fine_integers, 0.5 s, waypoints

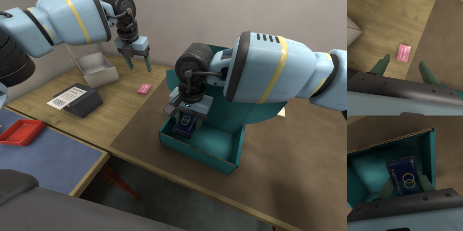R 489 28 54, 0 -1 -100, 25 97 -1, 59. L 695 273 123, 19 -2 -98, -6 -100 1, 77. Base. Head 13 48. Camera 219 17 395, 65 15 -75, 22 -98 0
48860,2841,5434,3949,31161,-193,5915,69485,27314,12273,31145,-920,2988,7727,0,0,0,2217,8443

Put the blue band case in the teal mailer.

48823,2795,1718,3931,31151,-175,5767,69436,27367,12287,31140,-918,2988,7727,3,7,2,2229,8437
